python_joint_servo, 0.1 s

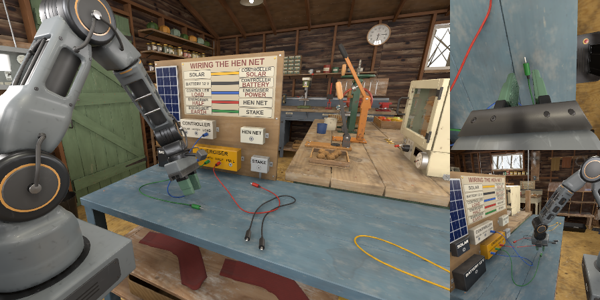R joints 3 23 124 -39 38 119, 427 -93 69, 1 -39 -92, -100 -1 0, 27. Torso joints 485. Base. Camera -89 -457 375, 87 41 -28, 43 -90 -1
arm.servo_j([0.051, 0.393, 2.172, -0.685, 0.668, 2.077])
arm.gripper.move(0.027)
torso.move(0.485)
base.move(0.000, 0.000, 0.000)

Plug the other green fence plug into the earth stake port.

arm.servo_j([0.056, 0.439, 2.178, -0.731, 0.627, 2.129])
